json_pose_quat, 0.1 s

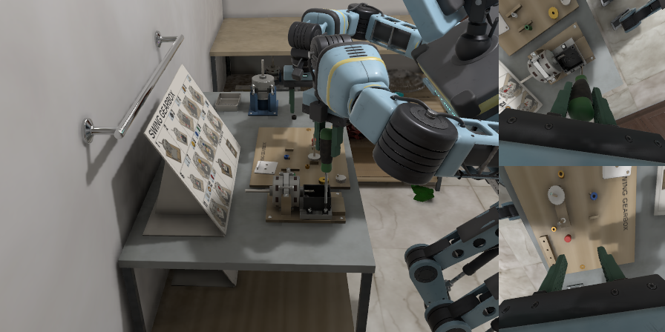R 482 -269 126, 0 0 -100, 100 -6 0, 52. L 459 97 197, -1 1 -100, -68 73 1, 33. Base. Camera 596 1053 721, 3 -86 -51, -100 -1 -3
{"right": {"position": [0.482, -0.269, 0.126], "rotation": [0.000, 0.728, 0.686, -0.001], "gripper": 0.052}, "left": {"position": [0.459, 0.097, 0.197], "rotation": [0.002, 0.366, -0.931, -0.005], "gripper": 0.033}, "base": [0.000, 0.000, 0.000]}

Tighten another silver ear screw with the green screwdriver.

{"left": {"rotation": [0.001, 0.585, -0.811, -0.006], "gripper": 0.000}}
